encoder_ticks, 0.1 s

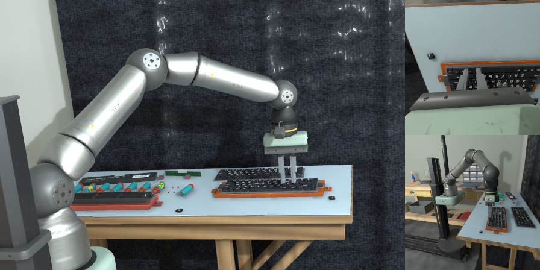R joints 23 54 -38 70 33 67 114, 508 -440 50, 0 0 -100, -7 100 0, 16. Torso joints 452. Camera -1032 -644 548, 94 26 -23, 24 -96 -10
2305,2657,1611,2847,2419,2810,3349,16,452

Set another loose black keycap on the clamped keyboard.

2385,2699,1625,2750,2418,2849,3297,28,452
